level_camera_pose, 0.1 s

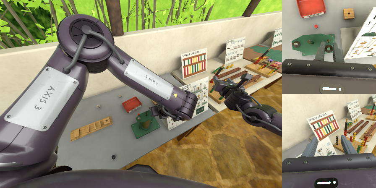R 476 353 437, 34 18 93, 94 0 -34, 61. L 87 483 305, -14 87 48, 96 0 27, 19. Base. Camera 710, 0 74 67, 100 0 0
R619588359534518593594500466061 L522621326486587548596500527019 B500500500

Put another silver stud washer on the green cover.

L522621326486587548596500527011
